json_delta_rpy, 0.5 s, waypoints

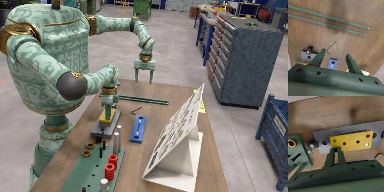R 323 -31 78, 0 0 -100, -32 95 0, 11. L 382 269 164, 1 -1 -100, 97 25 0, 66. Base. Camera 786 -957 663, -28 87 -42, 94 34 9

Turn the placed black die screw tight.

{"right": {"position": {"x": 1.1, "y": -0.2, "z": 0.9}, "rotation": {"roll": 0.0, "pitch": -0.4, "yaw": -45.7}, "grip": 0.00}, "left": {"position": {"x": 0.1, "y": -0.2, "z": -0.4}}, "base": {"forward": 0.2, "left": 0.3, "turn_left": 0.0}}
